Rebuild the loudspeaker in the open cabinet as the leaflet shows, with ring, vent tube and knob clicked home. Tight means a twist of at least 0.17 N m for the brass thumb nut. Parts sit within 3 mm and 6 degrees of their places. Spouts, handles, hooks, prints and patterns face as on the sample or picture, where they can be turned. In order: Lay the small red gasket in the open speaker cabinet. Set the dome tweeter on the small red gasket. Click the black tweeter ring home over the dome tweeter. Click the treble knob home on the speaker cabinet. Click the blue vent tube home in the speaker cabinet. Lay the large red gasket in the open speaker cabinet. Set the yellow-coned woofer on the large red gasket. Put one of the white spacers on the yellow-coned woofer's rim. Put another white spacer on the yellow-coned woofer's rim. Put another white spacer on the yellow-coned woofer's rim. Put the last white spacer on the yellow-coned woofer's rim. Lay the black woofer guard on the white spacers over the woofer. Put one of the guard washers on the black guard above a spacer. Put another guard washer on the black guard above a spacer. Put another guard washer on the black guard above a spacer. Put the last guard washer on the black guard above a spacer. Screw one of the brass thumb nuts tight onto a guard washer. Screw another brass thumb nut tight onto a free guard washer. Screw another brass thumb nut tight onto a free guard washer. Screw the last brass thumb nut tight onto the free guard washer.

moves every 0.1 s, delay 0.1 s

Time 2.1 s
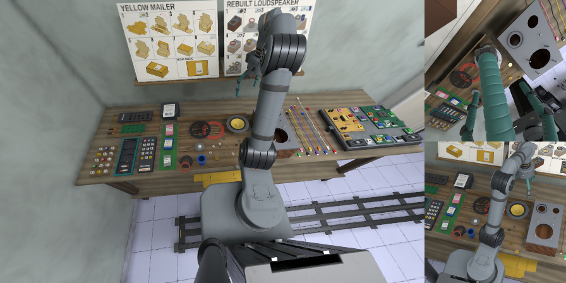C559 R552628398500600501600500510128e545551340

hold
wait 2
R498506498
R494513495500499500500
R484521488500497500500
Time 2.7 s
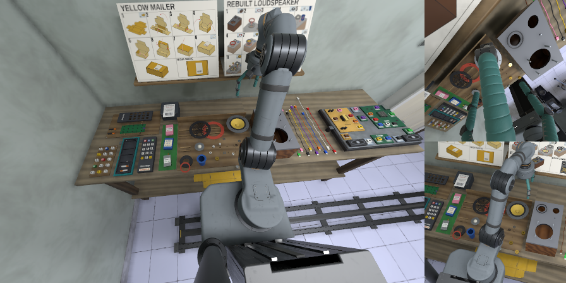C559 R551630398500600501600500510128e544551339

R475526481500496500460
R467526474500495500460
R462524470500494500460
R460521468500493500460
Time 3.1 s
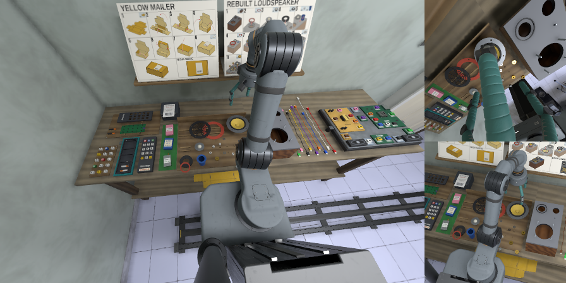C559 R540641389500600501599500516121e536547332

R459520467500493500460
R459518467499493500460
R459517467499493500460
R458517466499493500460
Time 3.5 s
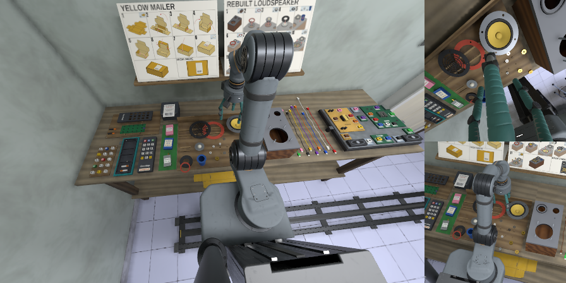C559 R522650375500600501596500527086e527545324

R458517466499493500460
R458517467499493501460
R458517467500493501460
R459517467500493500460
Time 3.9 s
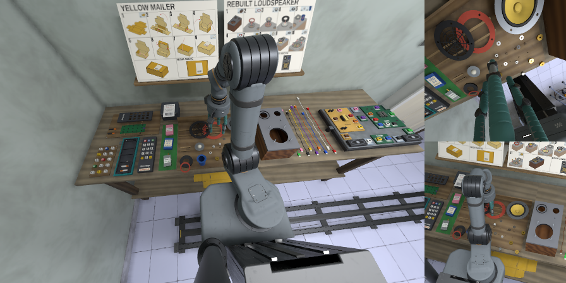C559 R504658360500600500593500537050e517544318

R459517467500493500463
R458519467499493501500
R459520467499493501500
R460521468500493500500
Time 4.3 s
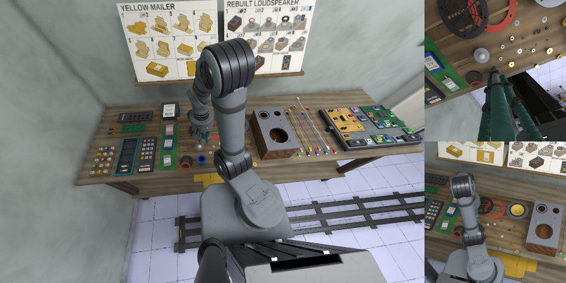C559 R486666346500600500589500546014e503546315

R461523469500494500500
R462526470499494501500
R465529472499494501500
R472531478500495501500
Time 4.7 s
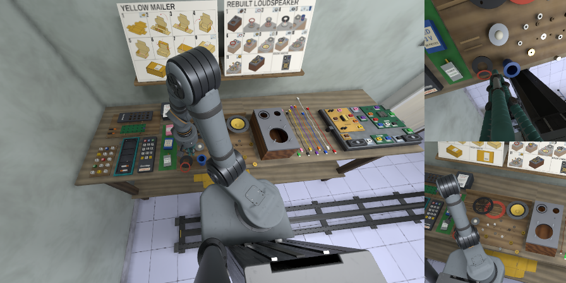C559 R469677333501600500584500554007e485551315

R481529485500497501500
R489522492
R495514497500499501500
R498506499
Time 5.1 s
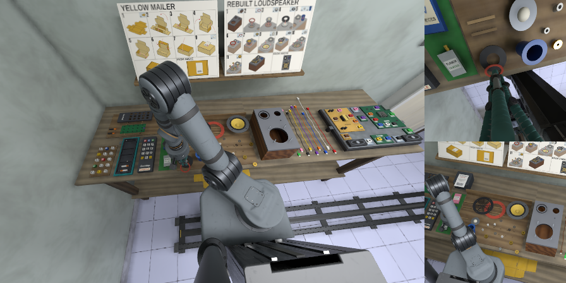C559 R462688327501600500582500558007e474558317

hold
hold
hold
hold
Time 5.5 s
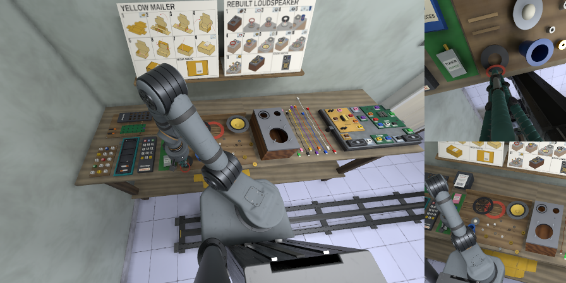C559 R461689326500600500581500558007e474558317

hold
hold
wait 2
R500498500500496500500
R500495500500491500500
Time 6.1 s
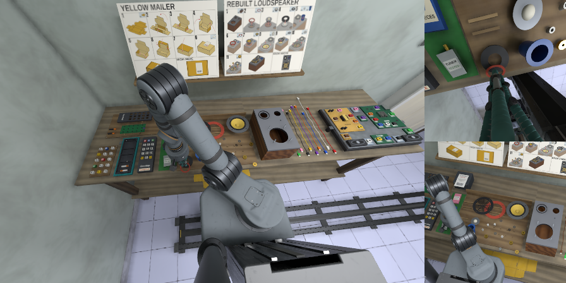C559 R461688326500600500581500559007e474558317

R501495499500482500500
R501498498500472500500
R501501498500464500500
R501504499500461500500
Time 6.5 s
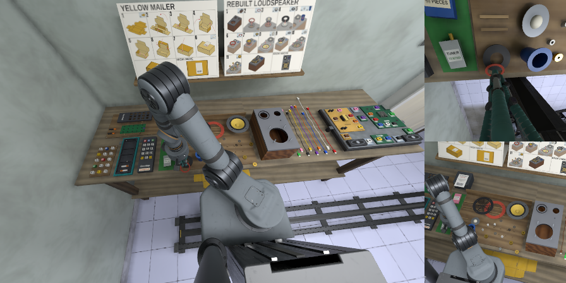C559 R462687326500600500558500582007e475557317

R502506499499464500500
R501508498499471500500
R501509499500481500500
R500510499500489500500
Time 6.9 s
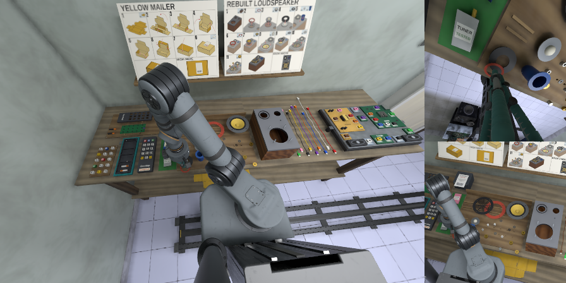C559 R462690325500600500513500599007e473559318

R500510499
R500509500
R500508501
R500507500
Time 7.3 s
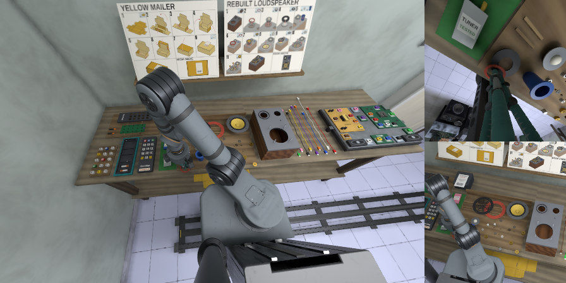C559 R462694325500600500506500600007e470563321

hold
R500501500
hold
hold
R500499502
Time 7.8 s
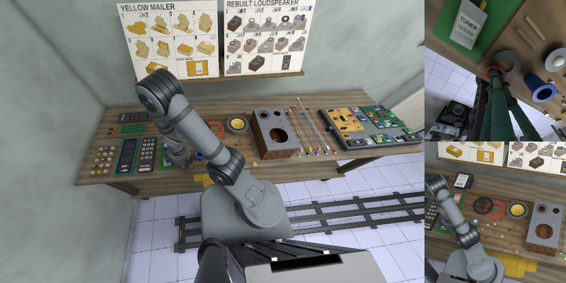C559 R462695325500600500506500600007e470563321

R500498505
R500498508
R501499509
R501500509
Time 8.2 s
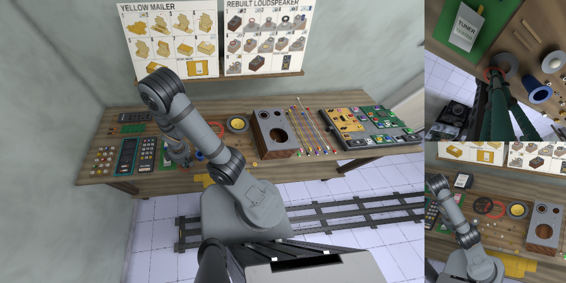C559 R462695328500600500506500600007e471563322

R501501508
R500499503
R500496497
hold
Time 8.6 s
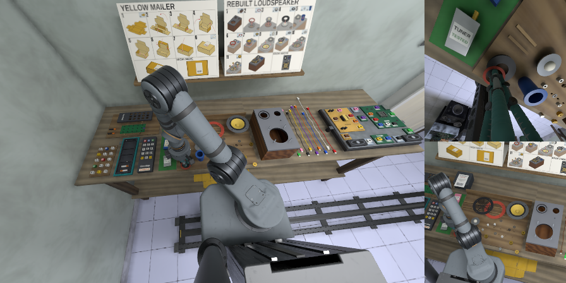C559 R463694330500600500507500600007e472563323

R500499498
hold
hold
hold
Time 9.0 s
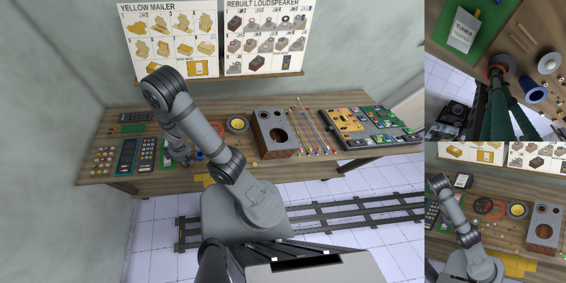C559 R463694329500600500506500600007e472562323

hold
hold
R499502500
R499503500
R500504500
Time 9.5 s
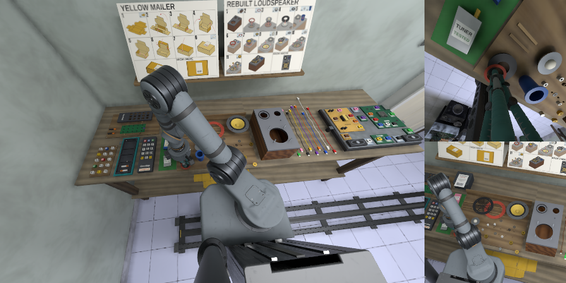C559 R462694329500600500507500600007e472563323

R500504500
hold
hold
R500501500500500500515
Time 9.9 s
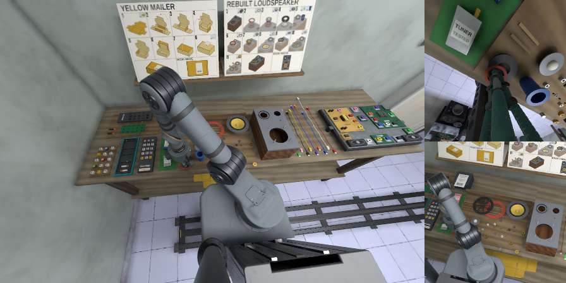C559 R462695329500600500507500600007e471564324

hold
hold
hold
hold
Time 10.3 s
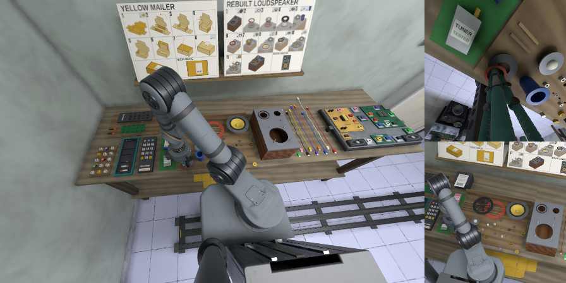C559 R462695329500600500507500600020e471563323

hold
hold
hold
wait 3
R500496501
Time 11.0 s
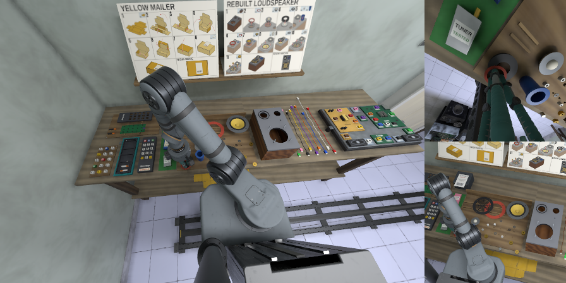C559 R462695329500600500507500600020e471563323

R500488501
R502473501
R505461503
R513454507
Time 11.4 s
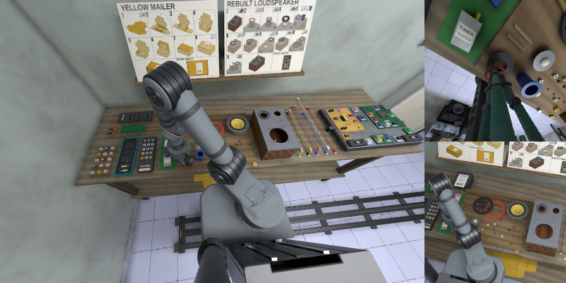C559 R463687330500600500507500600020e476558320

R521454512
R530459517
R536466521
R541473524e541490494
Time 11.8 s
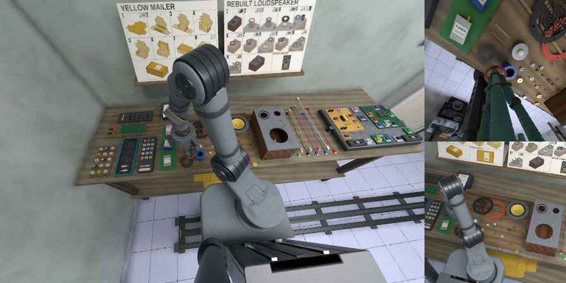C559 R475666337499600500506500600020e502545313

R544478526
R545483526
R547486527
R548488528
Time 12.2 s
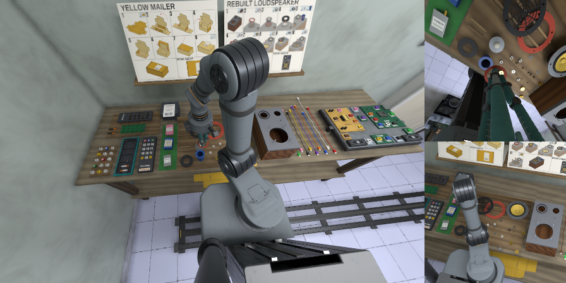C559 R494658348499600500506500600020e517543313

R547491527
R547493527
R548494528
R548496529
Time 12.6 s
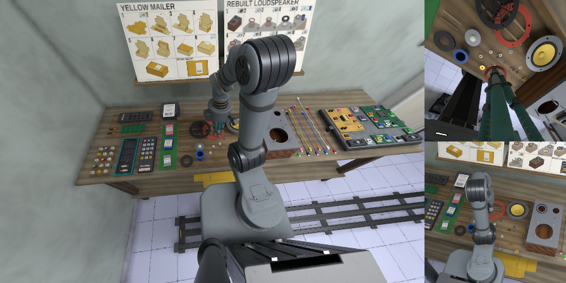C559 R515654360500600500506500600020e529543317

R547498528
R547499527
R548499527
R548500527
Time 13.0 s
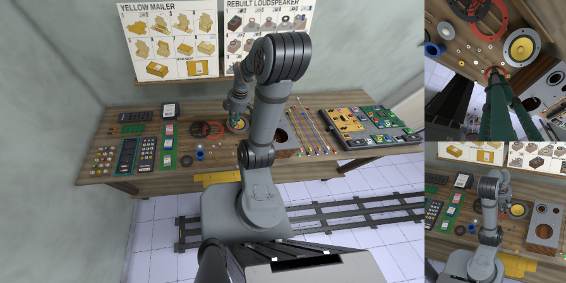C559 R536654372500600499506501600020e540545325

R547501528
R547503528501500500500
R547504528
R548504528
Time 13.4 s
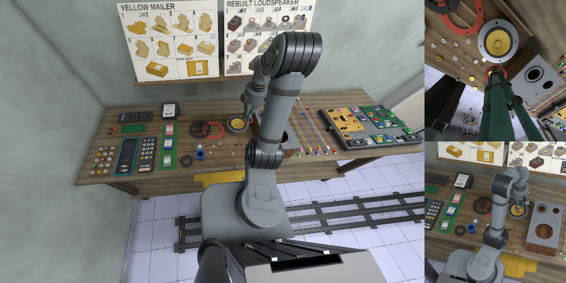C559 R556655384499600500506500600020e551549335

R547505528
R544506526
R540507523
R532507518
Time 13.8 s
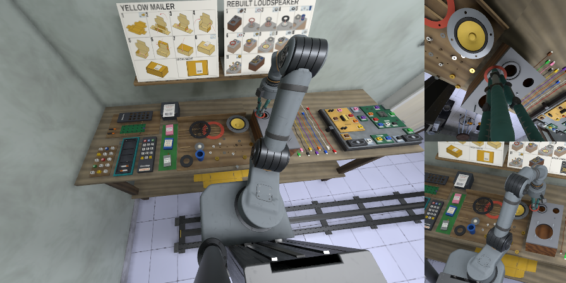C559 R575657395499600500506501600020e563556345

R522507513
R511507508
R504507504
R501507501
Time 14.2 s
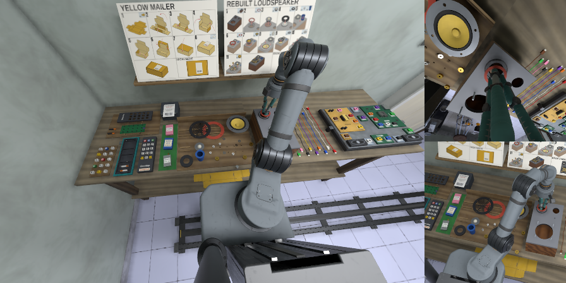C559 R582660399500600500506500600020e567560349

R500507500
R500504500
hold
hold
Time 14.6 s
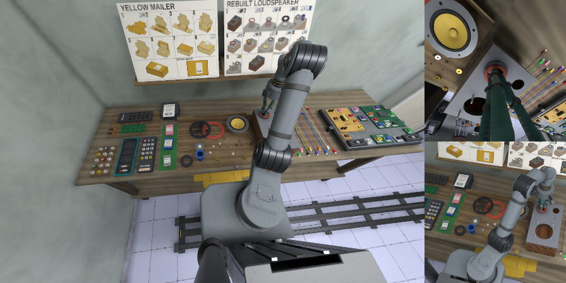C559 R582662399500600500506500600020e567560349

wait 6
R500503501500500501500
R500505503501500501500
R500506503501500501500
R499506501
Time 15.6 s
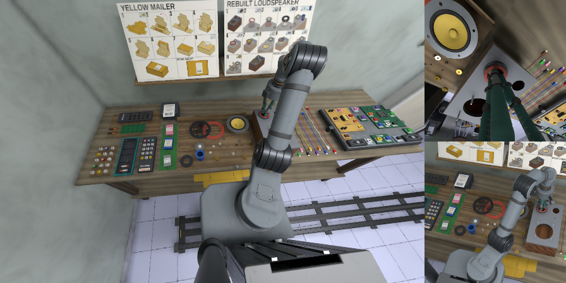C559 R582663400499600501506499600020e568561350

R500505500
R500504500
R500503500
hold
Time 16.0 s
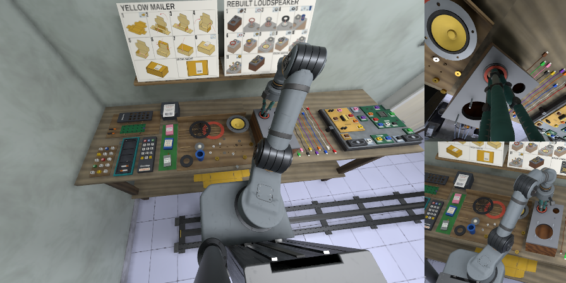C559 R582665400499600501506499600020e568562351

hold
R500500500500500500490
R500500500500500500490
R500500500500500500490
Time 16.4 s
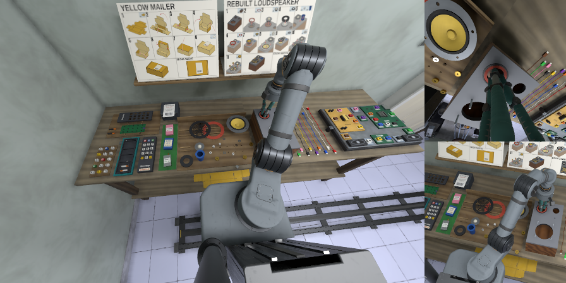C559 R582666400499600501506499600017e568562351

R500500500500500500495
hold
hold
R499494500
